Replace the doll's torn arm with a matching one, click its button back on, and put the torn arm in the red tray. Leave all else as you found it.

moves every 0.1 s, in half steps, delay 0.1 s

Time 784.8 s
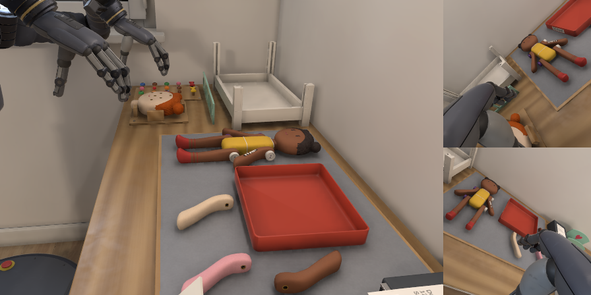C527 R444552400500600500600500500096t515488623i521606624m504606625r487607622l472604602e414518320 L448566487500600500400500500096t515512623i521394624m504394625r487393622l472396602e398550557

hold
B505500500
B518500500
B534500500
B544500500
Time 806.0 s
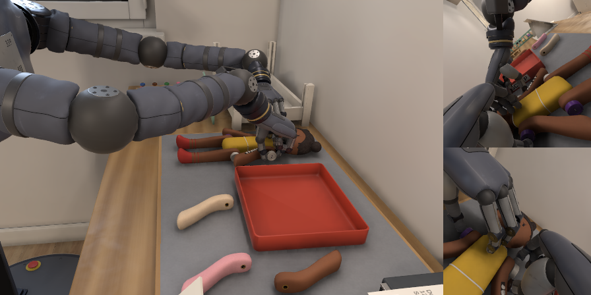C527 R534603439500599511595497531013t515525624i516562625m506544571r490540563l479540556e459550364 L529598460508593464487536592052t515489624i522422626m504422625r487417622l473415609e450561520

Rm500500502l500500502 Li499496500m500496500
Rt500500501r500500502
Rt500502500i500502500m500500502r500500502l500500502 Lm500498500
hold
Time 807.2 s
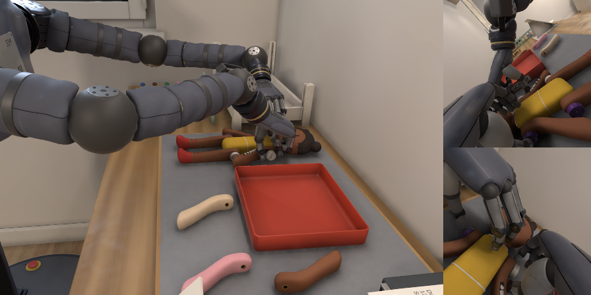C527 R533603439500599511595497531017t515524624i515569626m506544574r491540566l478539560e459550363 L529597460508593465487536593055t515489624i521419626m504418625r487418622l473415609e450560520

R499500510 L500534500
L500534500
Li500501500
Lm500502500
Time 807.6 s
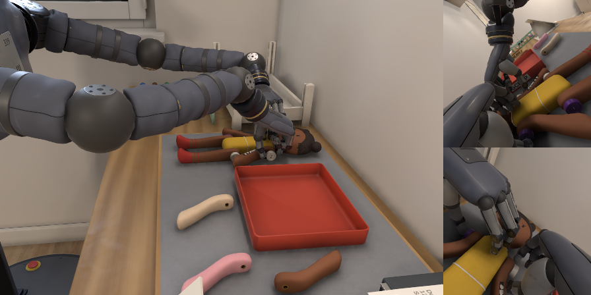C527 R533602439501599511595496531017t515524624i515569626m506544574r491540566l478539560e459550363 L529600460510592462487539591057t515489624i521417625m504416625r488416622l473415609e450563519

R504504499 Li500502500
Lm500502500r499502500
Li500503500m500503500
R504504499
R509506498 Lm501503501r499502499
Li501503501
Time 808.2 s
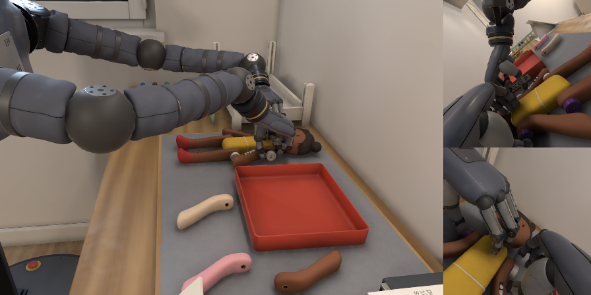C527 R533602439501599511595496531017t515524624i515569626m506544574r491540566l478539560e459550363 L529600460510592461487540591057t515489624i521417625m504417625r488417622l473415609e450563519

Li501503501m501503501
hold
hold
R504506499 Li500503500r500501501
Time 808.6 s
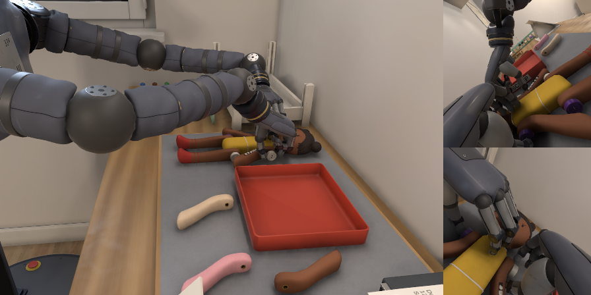C527 R534602439501599511595496531017t515524624i515569626m506544574r491540566l478539560e459550364 L529600460510592461487540591056t515489624i521418625m504418625r487418621l473415609e450563519

hold
R504506501 Li500504500m500503501
Lr499500501
hold
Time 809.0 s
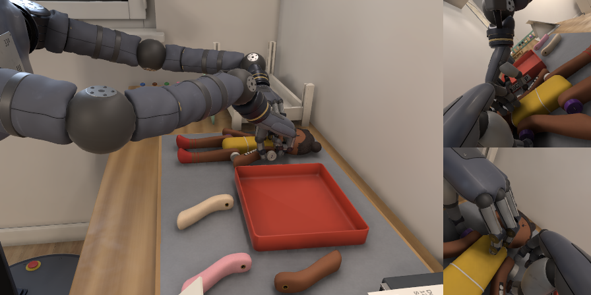C527 R534603439501599511595496531017t515524624i515569626m506544574r491540566l478539560e459551364 L529600460510592461487540591056t515489624i521418625m504418625r488418622l473415609e450563519

R504504499
R504504499499498502500t500504500i500495500 L500532500509500504500
R504504501i500494500 Lr499499500
R503504503t500504500i500494500
Rt500499500i500494500
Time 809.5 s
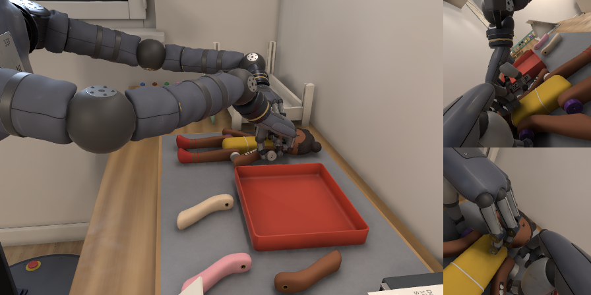C527 R534603439500599511595497531014t515526624i515566626m506544574r491540566l478539560e459551364 L529599460510592461487540591056t515489624i521418625m504418625r488418622l473415609e450563520

Ri500494500
Rt500502500i500498500
Rt502521494i503482493m500499499r500500499l501501499
R504504501t505539484i507467482m500500497r500500497l501500497
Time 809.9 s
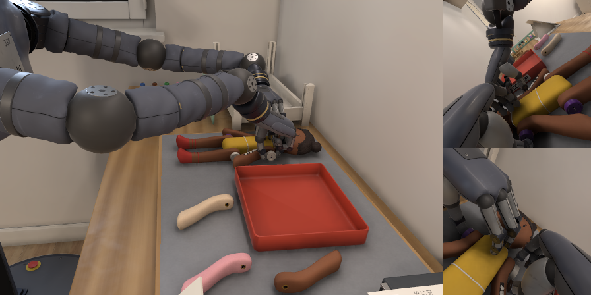C527 R534603439500599511595496531013t515525625i515561626m506544574r491540566l478539560e459551364 L529599460510592461487540591056t515489624i521418625m504418625r488418622l473415609e450563520

Rt506548474i510457471 Lr498499500
Rt506546475m500500497r500500497l501500497 Li501504501m500503501
Rt506547474i510457471m500500497r499500497l501500497 Lt501499500
Rt506546475m500500497 Lr499499500
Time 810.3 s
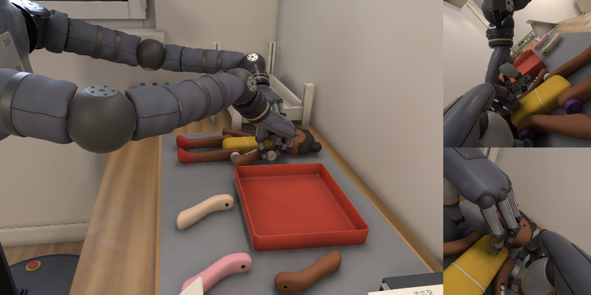C527 R533603439500599511595497531008t516529624i516560625m506544571r491540563l479539557e459551364 L529599460510592461487540591056t515489624i521418625m504418625r487418622l473415609e450563520

Rm500500497r500500497l500500498 Lm500504500r499499500
Rt503535485i507464481 L502530499
Rt501513497i502487496m500500501r500501500l501500500 L502520501
Rt500499500i500501500r500500502l500500501 L501506502i501504500
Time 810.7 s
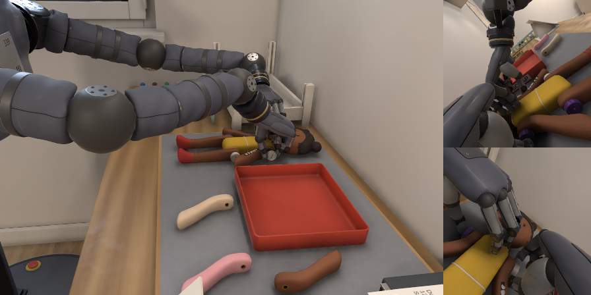C527 R533603439500599511595497531008t516529624i516561625m506544568r490540560l479539554e459551364 L529599460509592461487540591056t515489624i521418626m504418626r487417621l473415609e450563519

Rt500499500i499503500 L501492502
Rt500499499i499504500l500500501 L499482504i500504499
Rt500498499i499505500 L499482504i500501499m500500499r501500500e502482509
Rt500497500i500506500m500500502r500500502l500500502 Li499497500m500497500r501501500
